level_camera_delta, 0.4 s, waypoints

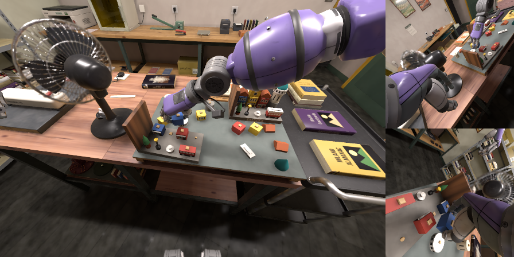R -57 329 341, -6 91 41, -99 0 -14, 36, tips 14 21 124, 24 72 125, 6 72 125, -10 43 56. L -431 183 189, 0 100 0, -49 0 -87, 29, tips 15 -24 124, 24 -68 125, 6 -70 125, -10 -40 66. Base. Head 0 49. Camera 465, 0 75 66, 100 0 0

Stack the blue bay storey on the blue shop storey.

R480499496500462500485t502531490i498484496m499484495r500500500 L500500500500500500499t500500500i500500500m500499500r500500500
